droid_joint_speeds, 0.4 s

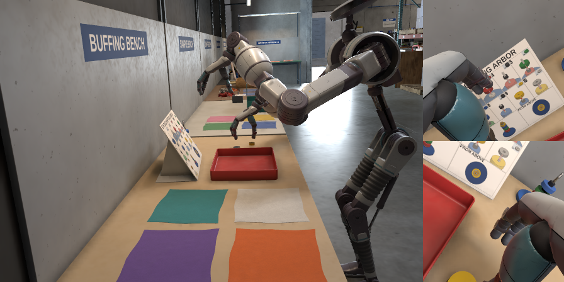R joints 55 26 -47 119 15 -97 53, 646 -33 98, 1 0 -100, 100 0 1, 76, tips 21 10 154, 30 106 155, 6 106 155. L joints 85 32 -39 106 42 -104 42, 776 151 376, 0 0 -100, -100 0 0, 119, tips 22 14 152, 30 -130 154, 6 -130 154. Torso joints 488. Base. Camera 614 2005 586, 10 -96 -24, -99 -9 -5

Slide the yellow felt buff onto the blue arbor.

[-0.19, 0.01, -0.10, 0.02, -0.19, 0.11, 0.08, 0.36, 0.000, 0.000, 0.000, 0.000, 0.000, 0.000, 0.000, 0.000, 0.000, 0.00, 0.00, 0.00, 0.00, 0.00, 0.00, 0.00, 0.00, 0.000, 0.000, 0.000, 0.000, 0.000, 0.000, 0.000, 0.000, 0.000, 0.000, 0.000, 0.000, 0.000]
